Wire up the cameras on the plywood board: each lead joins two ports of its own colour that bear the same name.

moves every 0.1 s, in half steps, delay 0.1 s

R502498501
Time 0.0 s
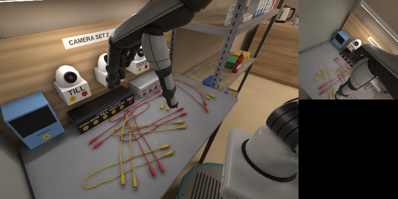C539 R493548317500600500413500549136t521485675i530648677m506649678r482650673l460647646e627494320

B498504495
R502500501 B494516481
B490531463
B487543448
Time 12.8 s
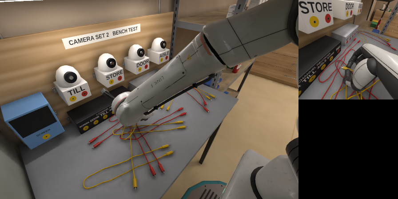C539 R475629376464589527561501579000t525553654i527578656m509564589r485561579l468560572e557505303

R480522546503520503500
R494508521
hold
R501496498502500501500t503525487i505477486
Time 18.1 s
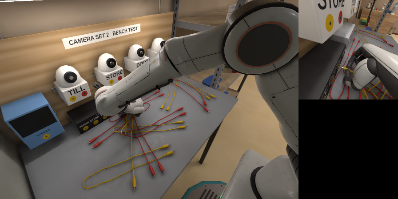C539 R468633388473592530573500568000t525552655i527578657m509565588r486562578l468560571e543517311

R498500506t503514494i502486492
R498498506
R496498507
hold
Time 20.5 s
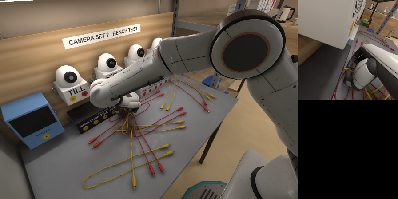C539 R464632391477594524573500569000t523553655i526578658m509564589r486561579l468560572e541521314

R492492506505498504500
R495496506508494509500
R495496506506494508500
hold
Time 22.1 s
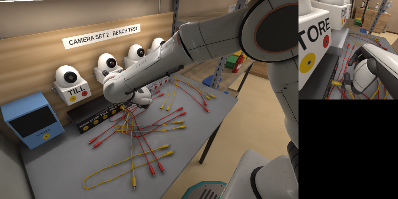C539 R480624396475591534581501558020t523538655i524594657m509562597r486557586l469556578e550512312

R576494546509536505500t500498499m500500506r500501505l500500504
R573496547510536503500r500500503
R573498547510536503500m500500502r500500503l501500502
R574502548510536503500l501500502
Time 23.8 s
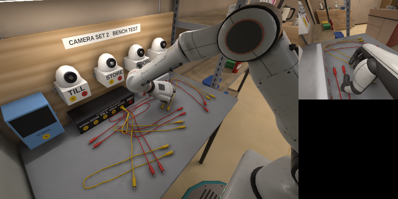C539 R517631424497583556600499507027t523533654i523600656m509562606r486558594l470555584e551520329

R508518522
R503518505
R501518498
R501516498
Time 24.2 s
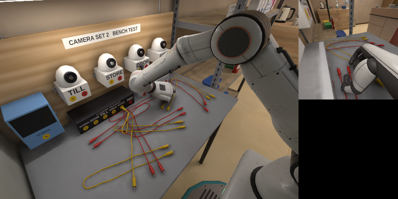C539 R518635430496583556600500507027t523533654i523600656m509562606r486558594l470555584e550524333

hold
Rt500499501
hold
Ri500501501
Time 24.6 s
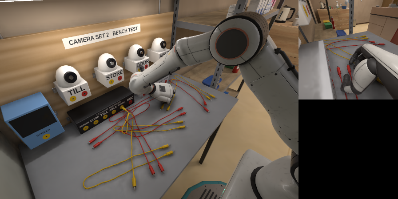C539 R518637430496583556600500508027t523533654i524600656m509562606r486558594l470555584e549524333

Rt500504501i500498501
R498506493t500506501i500496501
R493506489i500495500
R492506488t500504500i500495500
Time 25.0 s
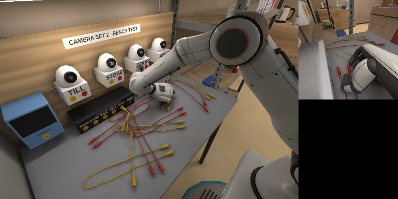C539 R517637429496583556600500508023t524536655i524598656m509562606r486558594l470555584e549524333

R493504486i500495500
hold
Rt499501500i500496501
Rt499502500i501496501
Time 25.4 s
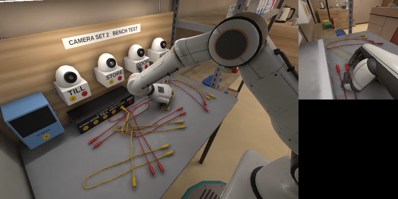C539 R516637428496583556600500507015t525541654i524593656m509562605r486558594l470555584e548524332

Ri501496500
Rt499503500i500495500
Rt499503500i500495500
Rt499503500i500495500
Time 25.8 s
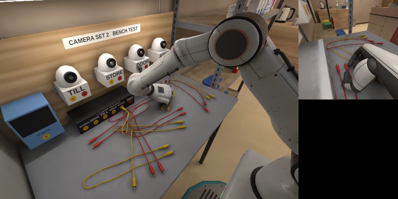C539 R516637427496583556600500508011t525543654i525588656m509562605r486558594l470555584e548524332

Rt499504500i500495500
R501502498i501495500
Rt499504500i501495500
Rt499504500i500495500
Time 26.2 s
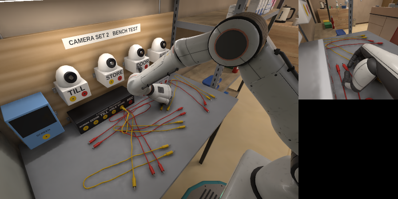C539 R515637427496583556600500508005t525546654i526582657m509562605r486558594l470555584e548524332

Rt499504500i500495500
Rt499499500i500495500
Rt500504498i501495497m500500499r500500499
Rt501515493i503486491m500500496r500500496l500501497
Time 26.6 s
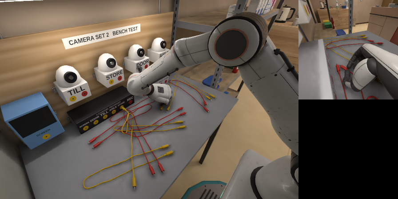C539 R515637427496583556600500508000t525549655i526578657m509562605r486558594l470555584e548524332

Rt503525488i505478486m500500495l501500496
Rt503527486i505476484m500500495r500500496l501501496
Rt503524487i505479485m500500498l501500498
R501500498t501514493i502490492m500500502r500500501l500500501
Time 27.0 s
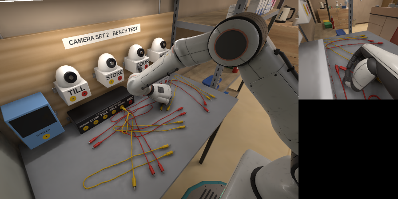C539 R515637427496583556600500508000t525551654i526576657m509562600r486557590l470556581e548524332

R500498500t500501499i500504498m500499504r500500503l500500502
Rt499495501i499511500m500499505l500500503
R500498503t499493501i498511501m500500503r500500503
R500500510i499508501m500501502l500500502
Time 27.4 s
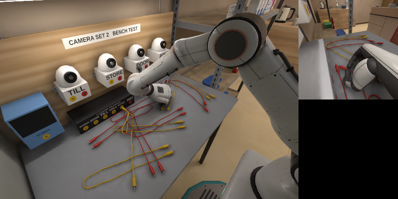C539 R515637427496583556600500507000t525551654i526581655m509561603r486557591l470556582e548525332

R500502516i500502500
R500502518t500497501
R500502516i500499500
hold
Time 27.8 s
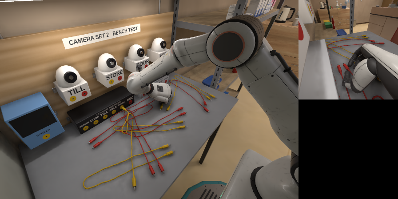C539 R515637430496583556600500507008t525546654i525588656m509562605r486557593l470556584e548526333

Rt499499501
R502502501
R502502501
Rt499500501
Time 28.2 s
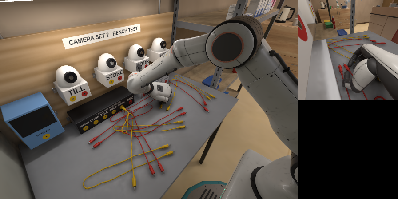C539 R515637431495583556600500508009t525545654i525588656m509562605r486557593l470556584e548526334

Rt499504501i500495501
hold
Rt500504500i501495500
Rt500503500i501494500
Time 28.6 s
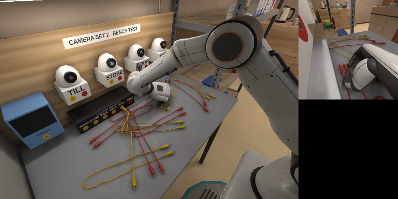C539 R514637431495582557600500508004t525548655i525584657m509562605r486557593l470556584e548526334

Rt500503500
Rt500503500i500498500
Rt500506497i501493496m500500499r500500499
Rt501516492i503483490m500500496r500500496l501500497
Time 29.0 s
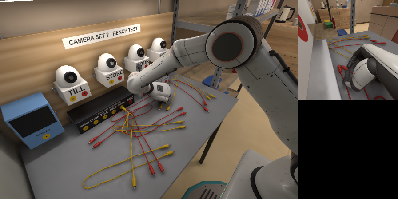C539 R514637431495582557600500508000t525550655i526579657m509562605r486557593l470556584e548526334

Rt503524487i505476485m500499495
Rt503526486i505476484m500500495r500500496l501501496
Ri505475484m500500495r500500496l501501496
Rt503527485m500500496r500500496
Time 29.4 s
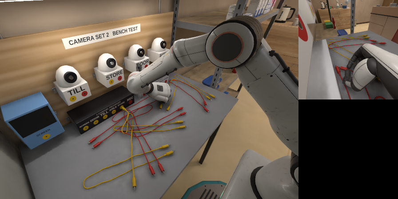C539 R514637431495582557600500508000t525552655i526577656m509562600r486557589l470556581e548526334

Ri505475483m500500496r500501496l500501497
Ri505474482m500500496r499501496l500501497
Rt503527484m500500496r499501496l500501497
Rm500500496r500501496l500501497
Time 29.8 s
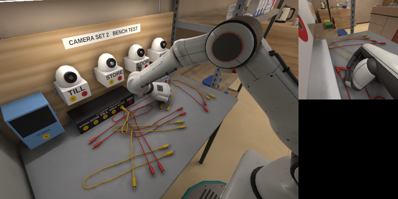C539 R514637431495582557600500508000t525552655i526577657m509562594r486558584l470558576e548526334

hold
R503502500498500499500m500502498r500502498l500501498
R504498493496496499500
R504496483494492498500
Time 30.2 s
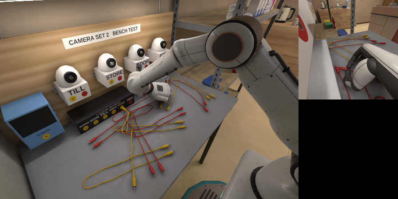C539 R514637431495582557600500508000t525552655i526577657m510562590r486559580l469559573e548526334

R506496471494486498500m500501499r499502499
R505496465491482498500t504522488i504480488m500501498
R505496463488480498500t503518491i503484491l500500499
R503496461488480498500t503519490
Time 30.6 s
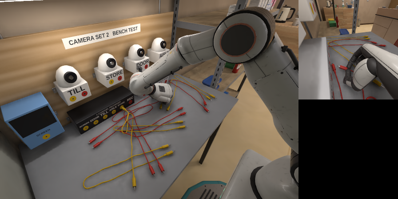C539 R515637426491585552598500518000t524553654i527574655m509564589r486561579l469560572e551521330

R505498465491482498500t504522488i504481488m500500501
R504498473493488499500t505525486i505478486l501500501
R501498486496494499500t505527484i505476484
R501498496t505525486i505478486
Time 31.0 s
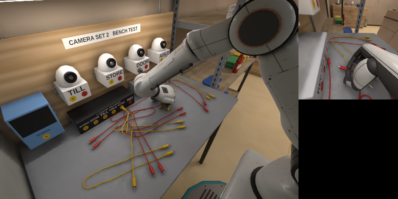C539 R515637418486589544595500531000t523553655i527574656m510565589r485561579l468560572e555515326

Rt504521489i504482489m500500498r500501498l500500499
Rt504517492i503485492m500501497r500501497l500501498
Rt503513494i502489494m500500498r500501498
Rt503512494i502491495m500500501r499500500l500500501
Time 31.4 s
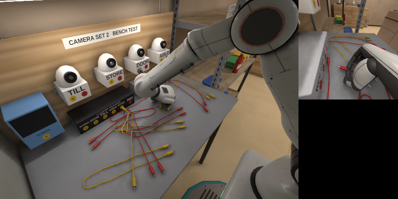C539 R515637418486589543595500531000t523553655i527574656m510565587r486562578l468560571e555515325

Rt502503497i500501498m500498506r500500504l501498505
Rt501493499i498513500m499496513r500495511l502495510
Rt501488501i498517500m499498515r501495513l502496511
Rt500488501i498514501l501498508
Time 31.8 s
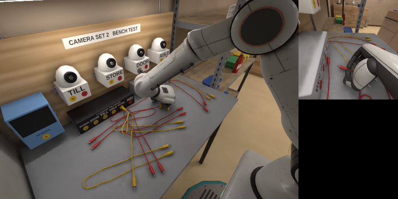C539 R515637418486589543595500531000t524552654i526579656m509562593r486560583l469558576e555515326

Rt500494500m500501506r500500506l501500505
Ri500501500
hold
Rt500501500
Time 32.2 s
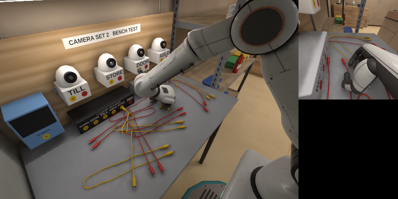C539 R515637418486589543595500531015t524541655i524592656m509562605r486557594l470556585e555515325

hold
hold
hold
R505496509502508501500
R509492520503518500500
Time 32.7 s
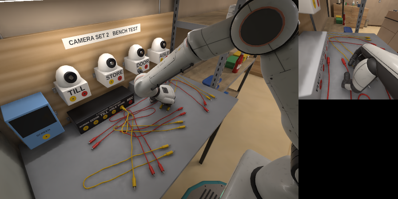C539 R515637418486589543595500531014t524542655i525592656m509562605r486557594l470556585e555515325

R510494529504526501500
R512500530506528502500
R511504527504524501500
R509506523504520501500
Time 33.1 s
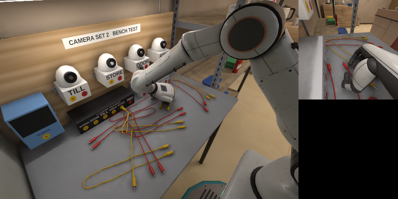C539 R517636423493587548599500514014t524542655i525592656m509562605r486557594l470556585e552520330

R507508514
R503510503
R500510500500500500500
Ri499502502
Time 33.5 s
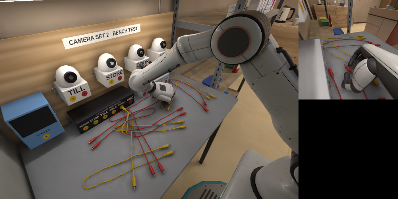C539 R519637427498587550600500505013t524542655i525591655m509562605r486557594l470556585e550524333

hold
Ri499502503
Rt500502500i499500502
R503506500t500504500i500497501
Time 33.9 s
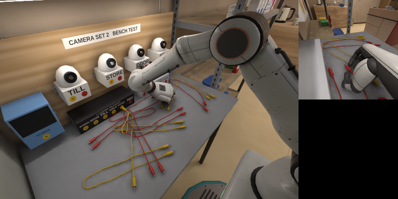C539 R519637427498586550600499505013t524542654i525591655m509562605r486557594l470556585e550524333

Rt500504500
R500506500t500503500i500497501
Rt500502500i500502501
Rt500502500
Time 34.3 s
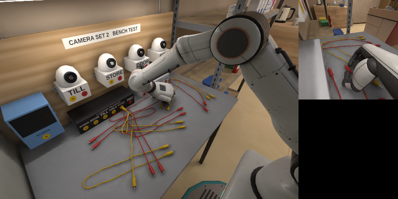C539 R519637427498587550600499504008t524546654i525589655m509562605r486557594l470556585e550524333

Rt500503500
Rt500503500
Rt500503500i499502501
hold
